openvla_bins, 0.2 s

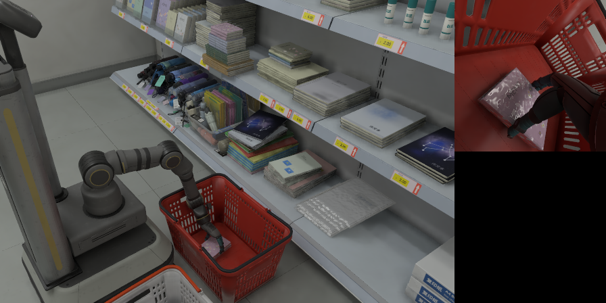R -57 406 1807, -3 86 51, 73 37 -58, 81, tips 12 -10 103, 18 88 105, 4 87 105. Base. Camera 1378, 0 -83 -56

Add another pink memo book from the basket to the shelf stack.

128 121 123 128 128 128 222 128 128 128 128 128 128 128 128 128 128 128 128
